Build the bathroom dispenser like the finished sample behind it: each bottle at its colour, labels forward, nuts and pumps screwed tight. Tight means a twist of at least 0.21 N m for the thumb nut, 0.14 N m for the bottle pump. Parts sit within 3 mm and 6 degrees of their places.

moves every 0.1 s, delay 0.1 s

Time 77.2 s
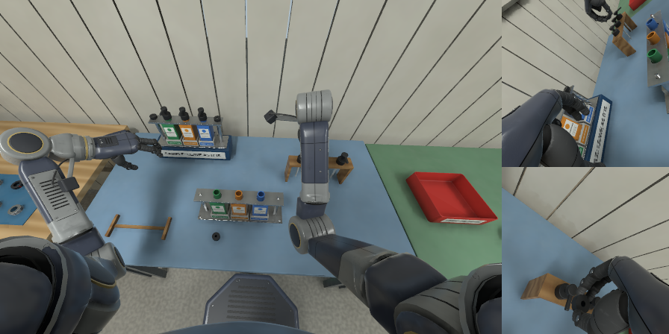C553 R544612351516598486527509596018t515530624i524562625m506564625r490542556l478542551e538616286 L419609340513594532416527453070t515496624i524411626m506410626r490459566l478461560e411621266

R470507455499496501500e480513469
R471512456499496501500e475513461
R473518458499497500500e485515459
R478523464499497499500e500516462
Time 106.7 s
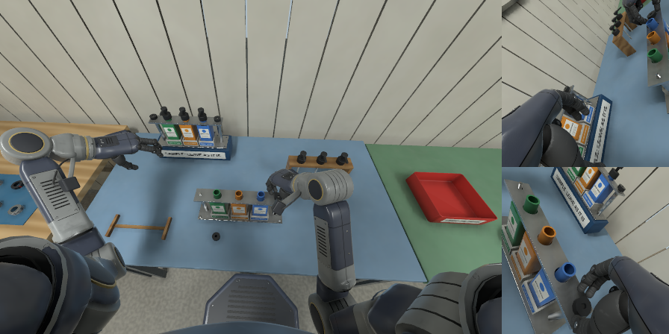C553 R522632320500600499449500586031t514523624i524569625m506569625r490541566l479539560e548633245 L419609341513594532416527453070t515496624i524411626m506410626r490459566l478461560e411621266

hold
hold
Rt500505500i500496500m500495500
hold
Rt500505500i500496500m500495500
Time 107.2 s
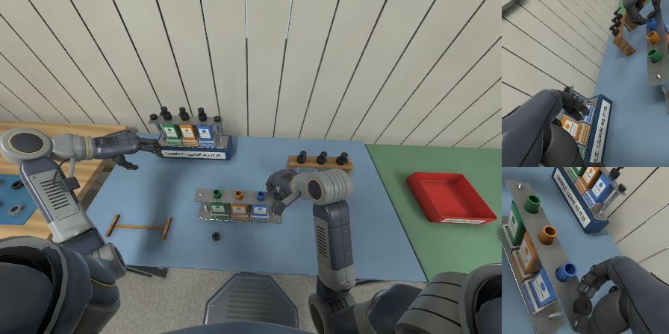C553 R522632320500600499449501586025t515526625i524566625m506566625r490541566l479539560e548633245 L419609341513594532416527453070t515496624i524411626m506410626r490459566l478461560e411621267

Rt500499500i499496500m500495500
Ri500496500m500495500
Ri500496500m499500500
Ri500496500m500501499
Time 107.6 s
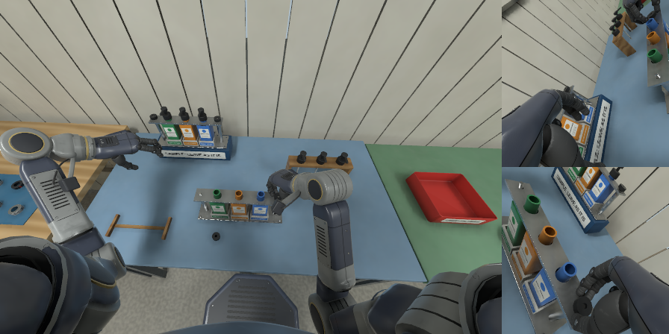C553 R522632320500600499449500586023t515524625i524562625m507563626r490541566l479539560e548633245 L419609341513594532416527453070t515496624i524411626m506410626r490459566l478461560e411621267

Ri500496500
Rt500502500m500499500
Rt501515496i499496498m500493498r500500499l500500499
R501499499501507500500t502524493i498492496m499489496r500500497l501500497
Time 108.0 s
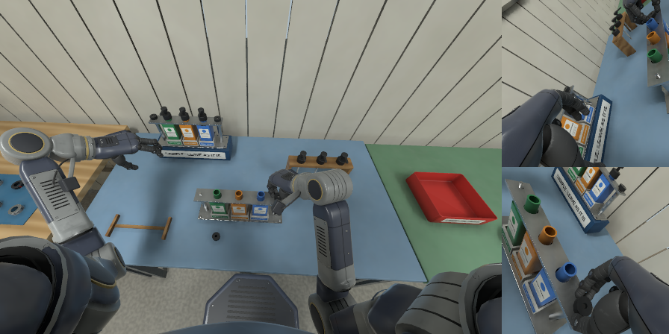C553 R522632320500600499449501586021t515525625i524559625m506564625r490541566l479539560e548633245 L419609341513594532416527453070t515496624i524411626m506410626r490459566l478461560e411621267

R501499500501517500500t502521494i498493497
R502499501500524500500t503522493i498492497m499489495r500500497l501501497
R502499501500526500500t504524492i498492497m500488495r500500497l501500497
R503499501500526500500t506527491i498491497m499486494
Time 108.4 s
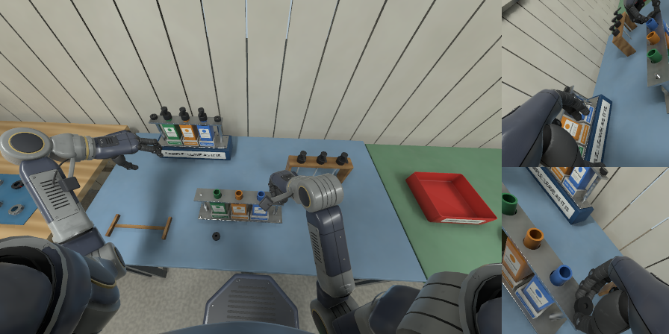C553 R522632320500600499474501596018t512527624i523557624m506563625r490540563l479540556e549634244 L419609341513594532416527454070t515496624i524411626m506410626r490459566l478461560e411621267

R503499501500527500500t508530489i498490496m499484493r500500497l500500498
R504499501500526500500t510531488i498489496m499483492r500501497l500500498
R504499501500523500500t511532488l500500498
R504499500500521500500r500501497l500501498
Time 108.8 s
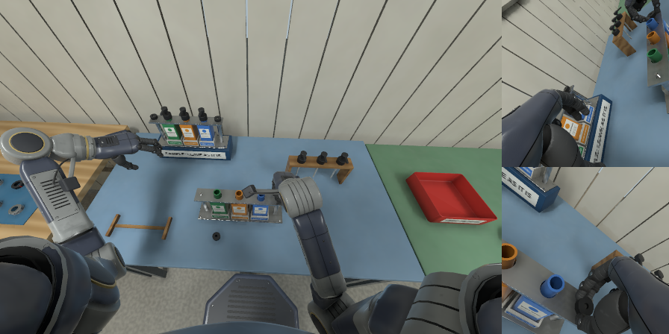C553 R522632321499600499514501599017t509528624i523556624m508564625r490541559l479539553e548633245 L420609341513594532416527453070t515496624i524411626m506410626r490459566l478461560e412621267

R505499500500519500500
R505499500500514499500t515532487i498491496m497481491r500501498
hold
Rt512533487i498490496m497478490r500501499l500501499
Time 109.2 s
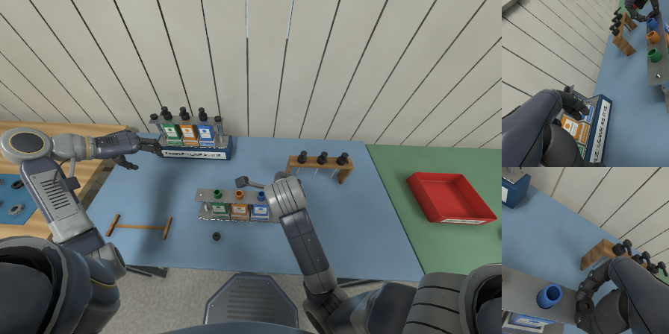C553 R522632321500600500532500595013t517531623i523554623m508564625r490542557l478540552e546633247 L420609341513594532416527453070t515496624i524411626m506410626r490459566l478461560e412621266

Rt505530488m497477490r500501499
R502500499500500500500
hold
Rt503530488m505481491
